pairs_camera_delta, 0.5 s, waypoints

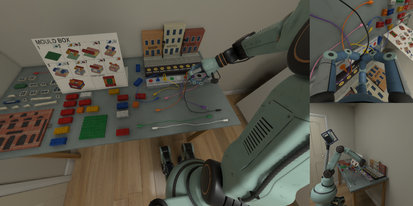R 185 -135 565, -67 33 66, -62 -74 -26, 5, tips 0 -13 131, 6 6 130, -6 8 130. Base. Camera 552, 0 -50 -87

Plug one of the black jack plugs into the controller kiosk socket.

position x=+49 y=-47 z=+22 rotation rx=-23.1 ry=+0.7 rz=+24.6 grip=-5 thumb thumb_x=+0 thumb_y=+15 thumb_z=-9 index index_x=-14 index_y=-13 index_z=-16 middle middle_x=+14 middle_y=-15 middle_z=-16 | base forward=+0 left=+0 turn_left=+0.0
